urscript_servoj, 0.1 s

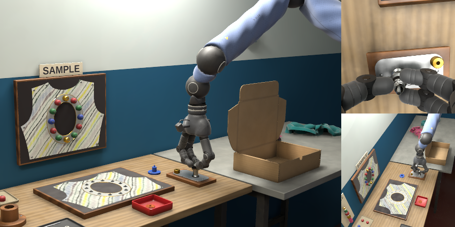R joints 126 9 -130 104 -50 27 -155, 727 40 50, 0 0 -100, 92 -39 0, 6, tips 0 -17 158, 15 11 159, -15 12 160. Torso joints 495. Camera 10 1419 526, 50 -84 -19, -86 -51 2
servoj([2.1962, 0.1505, -2.2605, 1.8184, -0.8761, 0.4642, -2.6966])
rq_move(245)
set_thumb([0.000, -0.017, 0.158])
set_index([0.015, 0.011, 0.159])
set_middle([-0.015, 0.012, 0.160])
set_torso([0.495])

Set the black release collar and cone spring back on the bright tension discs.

servoj([2.1982, 0.1505, -2.2596, 1.8177, -0.8772, 0.4667, -2.6971])
rq_move(239)
set_thumb([0.000, -0.019, 0.158])
set_index([0.015, 0.014, 0.159])
set_middle([-0.015, 0.015, 0.160])
